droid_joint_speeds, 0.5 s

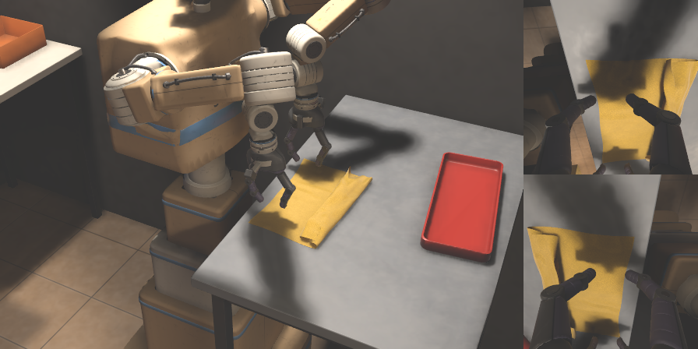R joints 111 -1 -112 134 -62 -6 43, 234 -92 46, 9 5 -99, -100 4 -9, 43, tips 0 -30 146, 0 29 146. L joints 109 3 -111 134 -64 -6 35, 241 101 46, 8 -5 -100, 100 -5 8, 44, tips 0 31 146, 0 -30 147. Torso joints 507. Base. Camera 763 -1175 984, -37 72 -58, 89 45 -1

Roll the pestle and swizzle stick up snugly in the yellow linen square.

[-0.08, -0.15, -0.07, 0.02, -0.05, -0.18, 0.15, 0.65, 0.000, 0.000, 0.000, 0.000, 0.000, 0.000, -0.08, -0.11, -0.08, 0.03, -0.03, -0.22, 0.14, 0.65, 0.000, 0.000, 0.000, 0.000, 0.000, 0.000, 0.000, 0.000, 0.000, 0.000]
